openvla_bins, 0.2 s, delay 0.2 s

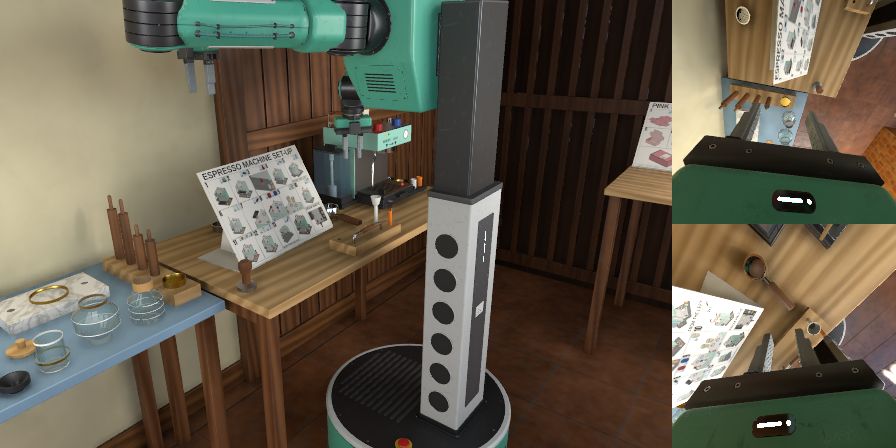R 52 -223 1663, 1 89 45, 98 -9 15, 32. L -345 -347 1341, 2 93 36, 78 21 -59, 64. Base. Camera 628, -2 -94 -35

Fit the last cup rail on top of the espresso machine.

133 156 106 135 163 142 74 128 128 128 128 128 128 149 128 128 128
